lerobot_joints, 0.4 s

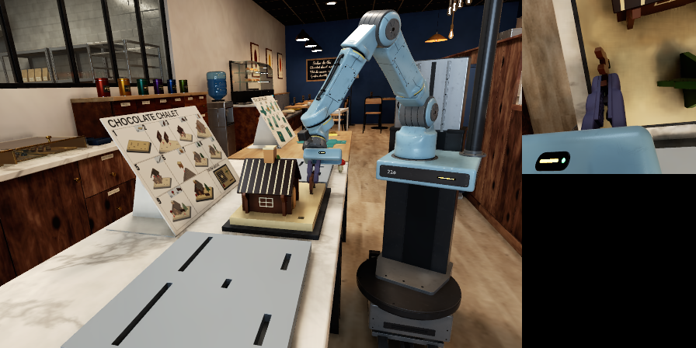R joints 11 44 -15 107 -72 -41 -117, 643 -141 884, 61 23 -76, 35 -94 0, 6. Torso joints 505. Base. Camera 1379 256 1132, -76 -59 -27, -60 80 -5
{"j1.pos": 11.0, "j2.pos": 43.6, "j3.pos": -15.1, "j4.pos": 107.0, "j5.pos": -71.5, "j6.pos": -40.8, "j7.pos": -117.1, "grip.pos": 8, "t1.pos": 504.9, "forward.pos": 0.0, "left.pos": 0.0, "turn_left.pos": 0.0}

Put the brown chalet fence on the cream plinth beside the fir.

{"j1.pos": 11.1, "j2.pos": 44.6, "j3.pos": -14.9, "j4.pos": 107.0, "j5.pos": -69.8, "j6.pos": -41.0, "j7.pos": -118.9, "grip.pos": 6, "t1.pos": 504.9, "forward.pos": 0.2, "left.pos": 0.0, "turn_left.pos": 0.0}
